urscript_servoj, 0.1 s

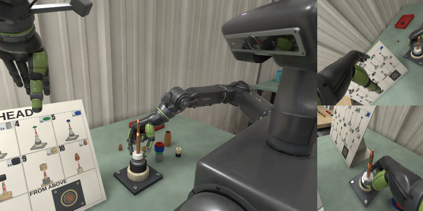R joints 101 44 -91 121 -94 48 -116, 400 1 96, -25 43 -87, 88 48 -2, 18, tips 15 23 125, 15 67 125, 7 45 63, -10 43 56, -22 42 51. L joints -22 124 64 101 116 -80 24, 411 245 318, 2 0 -100, -94 34 -1, 96, tips 15 12 123, 21 -106 124, 4 -106 125, -13 -107 122, -28 -104 102. Torso joints 227. Base. Camera -25 335 429, 68 -67 -30, -70 -72 3
servoj([1.7606, 0.7694, -1.5942, 2.1118, -1.6380, 0.8345, -2.0247]) # right
rq_move(208) # right
set_thumb([0.015, 0.023, 0.125]) # right
set_index([0.015, 0.067, 0.125]) # right
set_middle([0.007, 0.045, 0.063]) # right
set_ring([-0.010, 0.043, 0.056]) # right
set_little([-0.022, 0.042, 0.051]) # right
servoj([-0.3878, 2.1671, 1.1148, 1.7710, 2.0181, -1.3924, 0.4244]) # left
rq_move(0) # left
set_thumb([0.015, 0.012, 0.123]) # left
set_index([0.021, -0.106, 0.124]) # left
set_middle([0.004, -0.106, 0.125]) # left
set_ring([-0.013, -0.107, 0.122]) # left
set_little([-0.028, -0.104, 0.102]) # left
set_torso([0.227])
set_base([0.000, 0.000, 0.0000])

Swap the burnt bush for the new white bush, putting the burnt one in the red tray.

servoj([1.7360, 0.7715, -1.6075, 2.1199, -1.6774, 0.8182, -2.0126]) # right
rq_move(249) # right
set_thumb([0.015, 0.034, 0.121]) # right
set_index([0.016, 0.056, 0.122]) # right
set_ring([-0.010, 0.043, 0.055]) # right
set_little([-0.021, 0.041, 0.051]) # right
set_base([0.000, 0.000, 0.0001])
